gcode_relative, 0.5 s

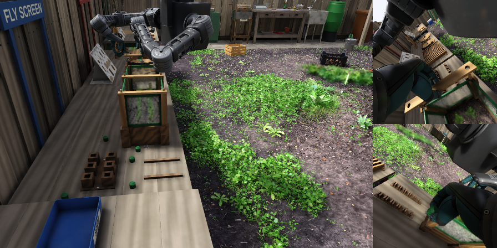R 315 -268 1063, 1 0 -100, -89 46 -1, 16, tips 15 31 124, 24 62 125, 6 62 125, -10 43 56. L 224 -106 1083, 1 0 -100, 48 88 0, 20, tips 15 -28 125, 24 -63 125, 5 -63 125, -11 -43 56. Base. Camera 1021 1396 1481, -54 -70 -47, -80 60 2

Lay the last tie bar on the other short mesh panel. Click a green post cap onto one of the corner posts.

T1 G91 G1 X0.0 Y0.0 Z0.0 A0.0 B0.0 C0.0 S0.6
T2 G91 G1 X-1.1 Y-4.7 Z-34.9 A0.0 B0.3 C-0.9 S4.7
